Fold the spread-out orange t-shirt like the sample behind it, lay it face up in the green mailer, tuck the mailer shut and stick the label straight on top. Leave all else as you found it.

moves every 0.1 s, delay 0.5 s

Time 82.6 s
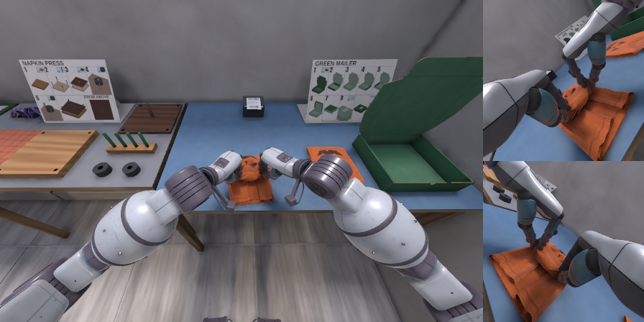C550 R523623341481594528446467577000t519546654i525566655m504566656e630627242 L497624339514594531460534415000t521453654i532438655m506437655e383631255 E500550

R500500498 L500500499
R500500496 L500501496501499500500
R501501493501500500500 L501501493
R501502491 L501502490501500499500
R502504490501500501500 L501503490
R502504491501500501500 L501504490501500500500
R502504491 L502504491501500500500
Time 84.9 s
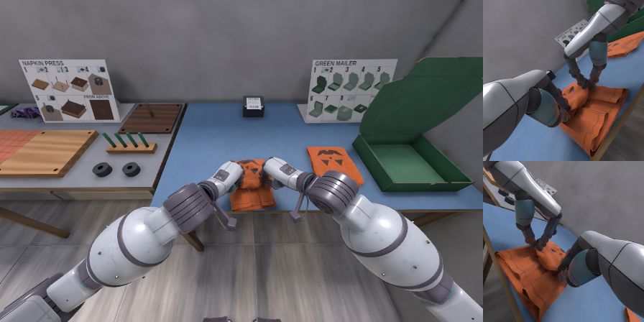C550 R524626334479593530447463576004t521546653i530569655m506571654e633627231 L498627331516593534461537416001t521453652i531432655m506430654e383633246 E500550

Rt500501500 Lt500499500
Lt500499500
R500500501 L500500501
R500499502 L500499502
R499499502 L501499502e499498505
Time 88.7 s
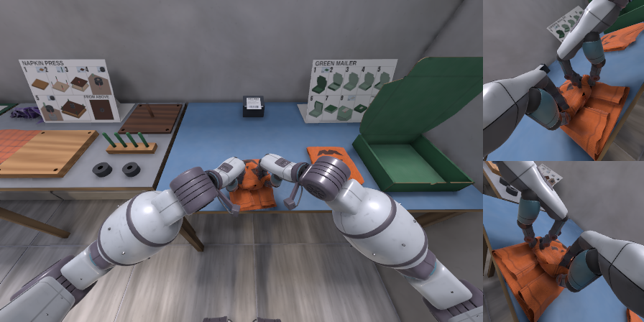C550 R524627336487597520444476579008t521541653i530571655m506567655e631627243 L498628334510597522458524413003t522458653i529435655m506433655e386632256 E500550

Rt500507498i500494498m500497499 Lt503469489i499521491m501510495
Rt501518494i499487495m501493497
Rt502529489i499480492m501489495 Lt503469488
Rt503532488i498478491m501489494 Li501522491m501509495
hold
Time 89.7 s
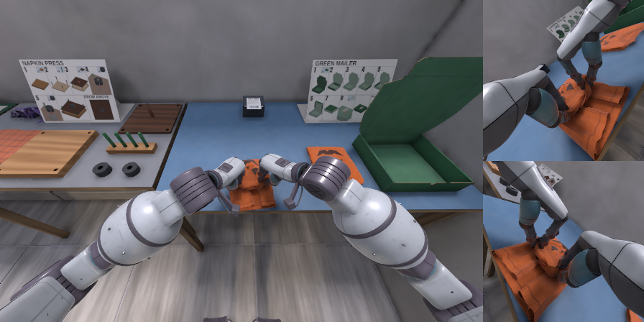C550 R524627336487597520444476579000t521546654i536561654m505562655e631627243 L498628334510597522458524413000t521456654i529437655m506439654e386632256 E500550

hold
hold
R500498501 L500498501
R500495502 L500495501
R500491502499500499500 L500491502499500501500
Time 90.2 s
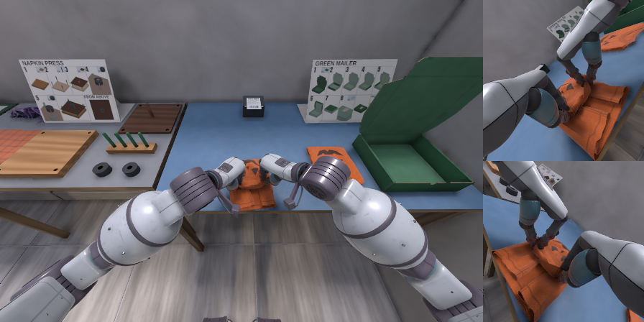C550 R524627336487597520444476580000t517547654i526563655m504564656e631627243 L498628334510597522458524413000t520455654i529437655m505439654e386632256 E500550

R500487503 L500487503498500501500
R500484503498500499500 L500484504
R500483503 L500483502498500501500
R500482502498500499500 L500483501
R500482501 L500482501498501501500
R500482501498499499500 L500482501
R499483501 L500482501498501501500e504492519
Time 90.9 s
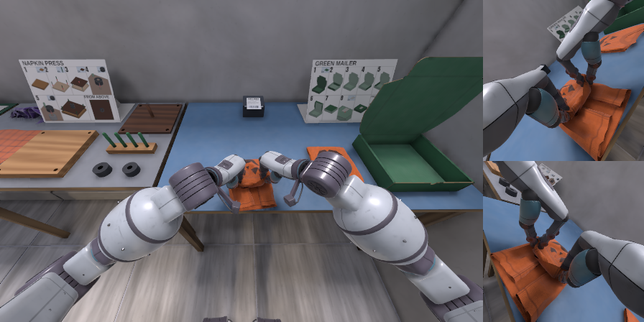C550 R524623337487597519444477580000t517547654i526563655m504564656e630626247 L498624334510597521458523412000t520455654i529437655m505439654e388631261 E500550

R500483501499499498500 L501483500e504492518
R500484500499499498500 L500484500498501501500
R500487500 L500488500
R500492500499499500500 L500493500
R500497500 L500497500
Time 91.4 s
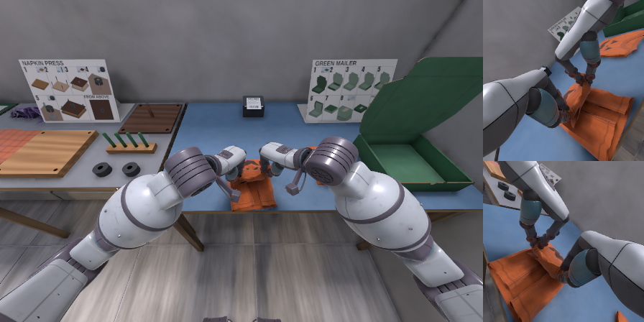C550 R524615338489598516443481580000t517547654i526563655m504564656e629623256 L498615335509598518457520412000t520455654i529437655m505439654e390628269 E500550

L500498500
hold
hold
hold
hold
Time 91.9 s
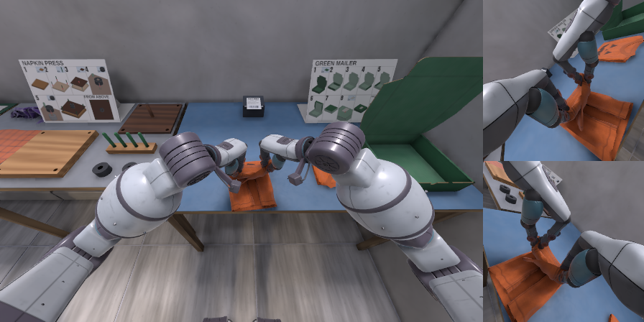C550 R524609338490598514442483580000t517547654i526563655m504564656e628621261 L498609335508598516456518412000t520455654i529437655m505439654e392626274 E500550

R500501500 L500502500
R500504500 L500504500
R501508499 L500508499
R501511498 L500510499
R501513498 L500513498
R501514498 L500514497
R501514497 L500515496
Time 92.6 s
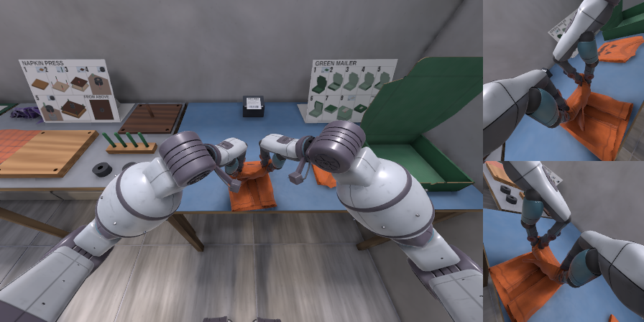C550 R524610338490598514442483579000t517547654i526563655m504564656e628621261 L498610335508598516456518412000t520455654i529437655m505439654e392626274 E500550

R501514496 L500514497
R501514496 L501514496
R502515496 L501514496
R502515494 L500514495
R501513493 L500514493
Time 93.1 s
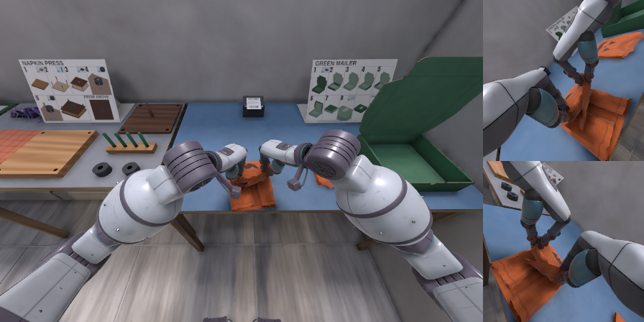C550 R524616336490599514442483580000t517547654i526563655m504564656e629623256 L498617334508598516456518412000t520455654i529437655m505439654e390628269 E500550

R501511492 L500512492
R501509493 L501510493
R501507494 L501507494
R501505496 L501504496
hold
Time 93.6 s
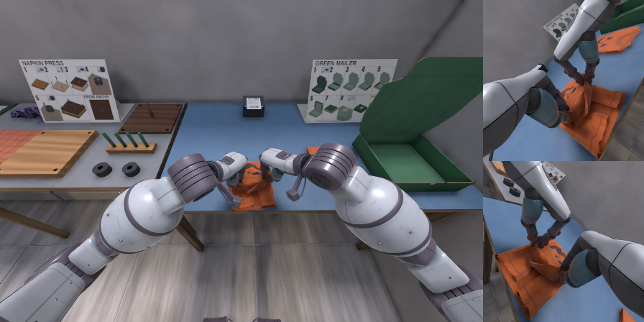C550 R525623334490598514442483580000t517547654i526563655m504564656e631624249 L499624331508598516456518412000t520455654i529437655m505439654e389630263 E500550

hold
hold
Rt506526490i503482493m502491495 Lt504474490i500517493m501506496
Rt505508496i503501500m501505498 L500500501t503491496i501497500m500492499
R500500501499500499500t503488499i502518500m501515499 L500500501499500500500t501512500i501479502m500481501
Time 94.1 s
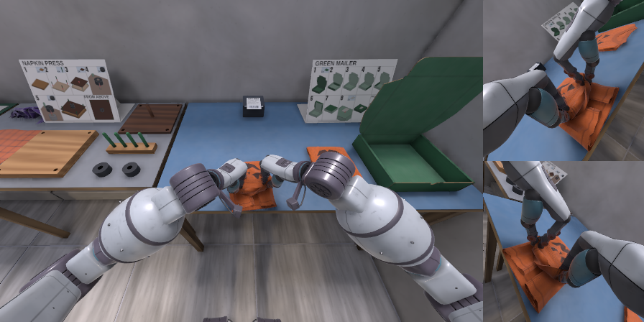C550 R525626332490598514442483579000t517547654i526563655m504564656e632625245 L499626329508598516456518412000t520455654i529437655m505439654e388632260 E500550

Rt502480500i499524501m501520500 L500499502t501519500i501478501m500476501
R500499502t502476501i499523499m501515499 L500499502499500501500t501522501i500477498m501480500
R500499502499500500500t500487501m500513500 L500499502t500511500i500488498m500488500
Rt500496500i500505499 L500499502i500495499m500495500
R499499502i500501500 L500499502499500500500m500499500
R499499502499500499500 L500499502
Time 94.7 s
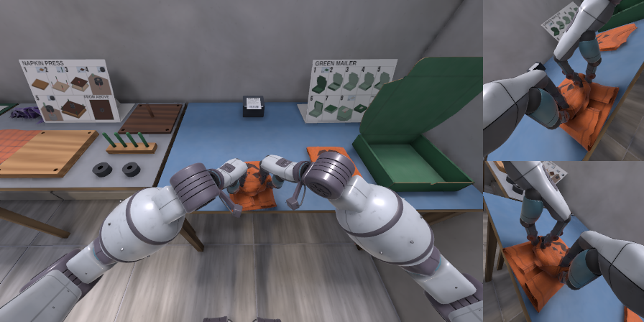C550 R525626332491599513442484580018t521539653i530577655m505577655e632625246 L499626329508599515456517412020t521463653i530421656m505422655e388632260 E500550

R499499502t500501500 L501499502499500500500
L501500502499500501500
R500500501 L500500502
R500499501 L500500501
L500500501
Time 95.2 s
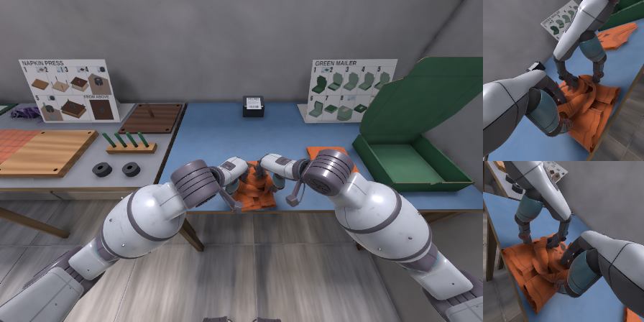C550 R525625333491599512442485580043t522526653i530590655m505589655e631624248 L499626330507599514456516412043t521474653i530410655m506411654e389631262 E500550

R500500501499500499500
R500500501
R500500501500500500500
hold
hold
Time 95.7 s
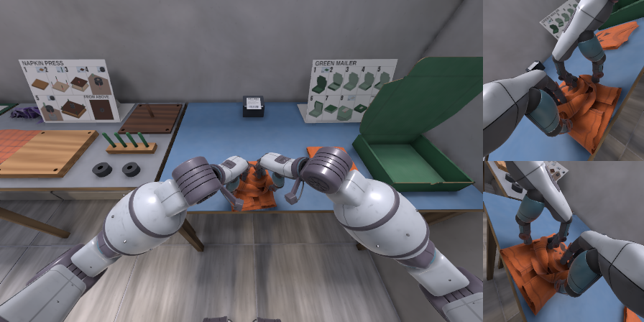C550 R525625333492599512442486580042t522527653i530589655m505589655e631624249 L499626331506599513455514412043t521474653i530411655m506411654e390631263 E500550

hold
R500500501 L500500501499500500500
R500500502499500499500 L500500502
R501500505498500499500 L499500504498500501500
R501500507497500498500 L499500505497500502500
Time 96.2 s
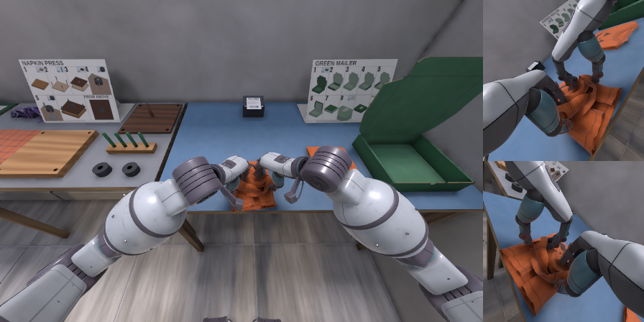C550 R525625334492599511442486580042t522527653i530589655m505589655e630624250 L499626331506599513455515412043t521474653i530411655m506411654e390631263 E500550

R502501508496500497500 L499500506495500502500
R502501507495500497500 L499500506495500502500
R502502505494500496500 L499501505494500503500
R501501502494500495500 L500501502493500504500
R501501497493500495500 L500501497492500504500
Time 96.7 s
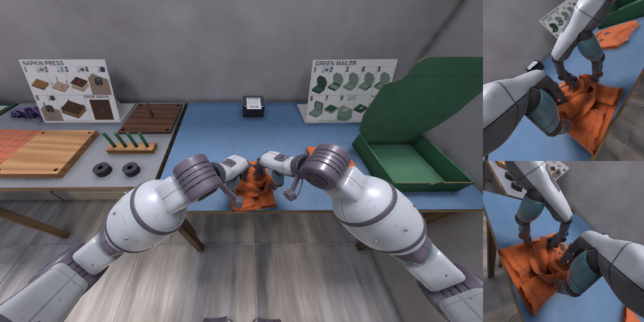C550 R525625335494599509441489580042t522527653i530589655m505589655e630624252 L499626332505599511455512411043t521474653i530411655m506411654e391631265 E500550

R501501493493500495500 L500501492492500504500e507496514
R502501489493500495500 L499499489493500504500
R502499488494500495500 L500499488493500504500
R503498485494500495500 L500498486493500504500
R502498483494500495500 L501498484493500504500
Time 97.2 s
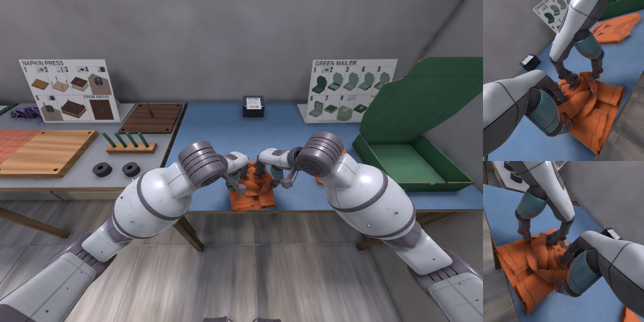C550 R526626336501600499441501581042t522527653i530589655m505589655e627622260 L498626333500600499455499411043t521474653i530411655m506411654e395629272 E500550

R502498482494500495500 L502498481493500503500e503493512
R501497481493500496500 L502498480493500503500e496486516
R501497480493500496500e500495507 L501497481493500504500e492481519
R502498480494500496500e506488510 L501498481493500504500e493481519
R502499480494499495500e512481512 L502498480493501503500e494481518
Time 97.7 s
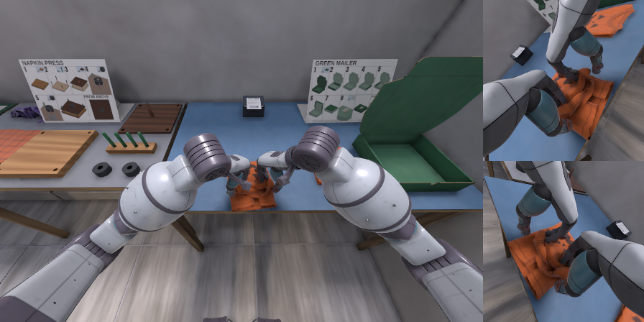C550 R528625328510599488442516580042t522527653i530590655m505590655e626621265 L498625325493599487456485412043t521474653i530410655m506411654e398628277 E500550

R502499479494499496500e513479514 L502499479493501503500e494483517
R501498481494499496500e510481513 L501498482493501503500e497485515
R501498485494499496500e506486512 L500499485493501503500e500488513
R501496491495499497500e503487512 L499496491495501502500e499488511
R501494495e505486511 L499494495497501501500e496486510
